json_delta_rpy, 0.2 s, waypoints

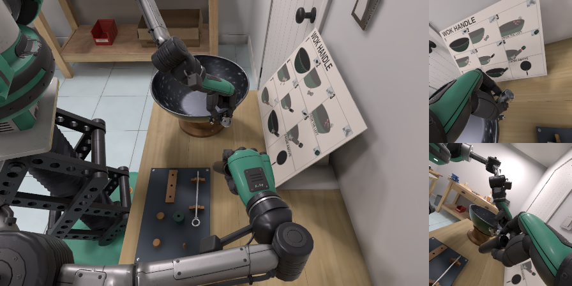R 448 -334 203, -5 63 -77, 10 77 63, 12, tips 15 26 124, 16 62 126, 7 45 63, -10 43 56, -22 42 51. L 500 -154 154, 3 -21 -98, -99 -11 -1, 0, tips 16 -36 123, 16 -54 125, 7 -45 63, -11 -43 56, -22 -42 51. Base. Camera 341 -603 646, 17 60 -78, 96 -29 -1

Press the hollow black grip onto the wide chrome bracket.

{"right": {"position": {"x": 23.4, "y": 13.6, "z": 9.0}, "rotation": {"roll": 6.7, "pitch": 5.4, "yaw": -3.2}, "grip": 0.00, "thumb": {"thumb_x": 3.1, "thumb_y": 26.6, "thumb_z": -8.9}, "index": {"index_x": 4.4, "index_y": -24.9, "index_z": -10.6}, "middle": {"middle_x": 0.0, "middle_y": 0.0, "middle_z": -0.1}, "ring": {"ring_x": -0.2, "ring_y": 0.2, "ring_z": -0.2}, "little": {"little_x": 0.4, "little_y": 0.0, "little_z": -0.1}}, "left": {"position": {"x": -0.5, "y": 0.0, "z": 0.9}, "rotation": {"roll": -0.1, "pitch": 0.4, "yaw": -0.2}, "thumb": {"thumb_x": 3.7, "thumb_y": -33.5, "thumb_z": -16.9}, "index": {"index_x": 7.0, "index_y": 32.9, "index_z": -19.9}, "middle": {"middle_x": 0.0, "middle_y": 0.0, "middle_z": -0.2}, "ring": {"ring_x": 0.2, "ring_y": 0.5, "ring_z": 0.0}, "little": {"little_x": 0.5, "little_y": 0.1, "little_z": 0.0}}}
